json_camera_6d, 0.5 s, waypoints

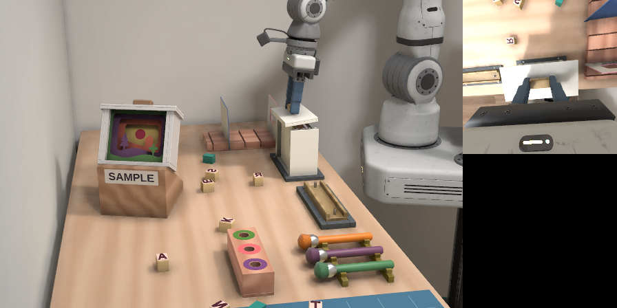R 139 -109 1533, -12 96 26, -14 -28 95, 37. Camera 1364, -1 -94 -34
{"arm": {"position": [0.139, -0.109, 1.533], "rotation": [-0.983, -0.075, -0.165, -0.139, -0.277, 0.951], "gripper": 0.037}}

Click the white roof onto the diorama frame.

{"arm": {"position": [0.145, -0.100, 1.529], "rotation": [-0.981, -0.078, -0.176, -0.140, -0.339, 0.930], "gripper": 0.000}}
